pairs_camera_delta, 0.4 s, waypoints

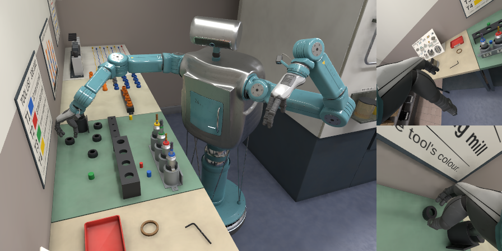R -543 40 1246, -4 85 53, -98 -12 12, 49, tips 15 15 124, 24 79 126, 6 79 126. L 280 -32 881, -4 85 52, 65 -38 66, 96, tips 15 12 123, 21 -106 124, 4 -106 125. Base. Camera 1604, 4 -85 -52

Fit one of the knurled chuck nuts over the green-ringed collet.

R: position x=-1 y=+12 z=+7 rotation rx=+0.0 ry=-0.1 rz=+0.0 grip=+1 thumb thumb_x=+0 thumb_y=+1 thumb_z=+0 index index_x=+0 index_y=+0 index_z=+0 middle middle_x=+0 middle_y=+0 middle_z=+0 | L: position x=+0 y=+0 z=+0 | base forward=+0 left=+0 turn_left=+0.0
